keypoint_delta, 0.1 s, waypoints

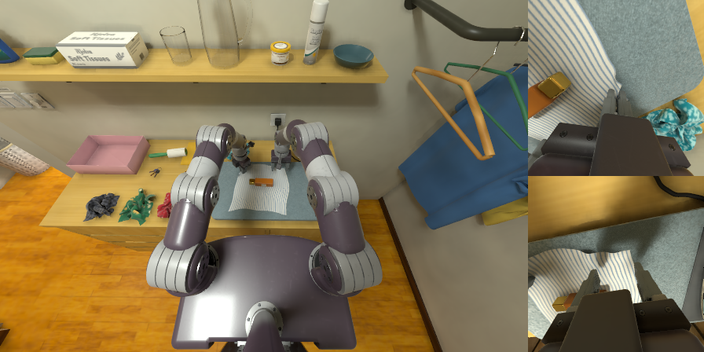R 83 768 542, 1 100 0, 100 -1 -1, 64. L -115 797 548, 0 100 0, -68 0 74, 7. Base. Head 0 57. Camera 1722, 0 84 54, 100 0 0

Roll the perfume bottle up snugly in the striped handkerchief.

R489522521498500515497502491 L498504499499500503505499496 B500499500 E500499
